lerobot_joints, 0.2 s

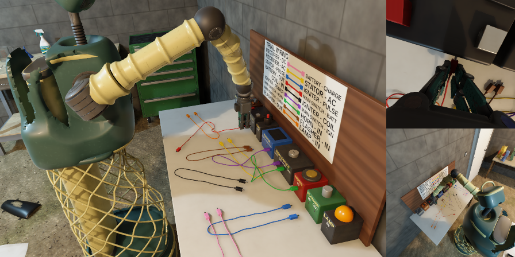R joints 118 1 31 93 -47 -39 54, 751 43 57, 0 1 -100, 2 -100 0, 13. Torso joints 704. Base. Camera 355 -1246 850, 8 86 -51, 99 -14 -9
{"j1.pos": 117.8, "j2.pos": 0.5, "j3.pos": 31.1, "j4.pos": 92.9, "j5.pos": -47.3, "j6.pos": -38.6, "j7.pos": 54.0, "grip.pos": 12, "t1.pos": 704.0, "forward.pos": 0.0, "left.pos": 0.0, "turn_left.pos": 0.0}

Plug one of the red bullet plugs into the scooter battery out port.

{"j1.pos": 117.5, "j2.pos": 0.5, "j3.pos": 31.3, "j4.pos": 92.1, "j5.pos": -47.0, "j6.pos": -39.1, "j7.pos": 53.5, "grip.pos": 0, "t1.pos": 704.0, "forward.pos": -0.1, "left.pos": 0.0, "turn_left.pos": 0.0}
